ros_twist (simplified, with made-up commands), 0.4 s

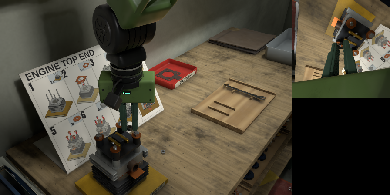R 542 94 202, 0 -1 -100, 46 89 0, 12. Base. Camera 66 285 614, 76 -37 -54, -44 -90 -1

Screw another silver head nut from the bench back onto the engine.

twist: {linear: {x: -0.029, y: 0.092, z: -0.037}, angular: {x: 0.00, y: 0.00, z: 1.00}}
gripper: {position: 0.000}
cmd_vel: {linear: {x: 0.000, y: 0.000}, angular: {z: 0.000}}
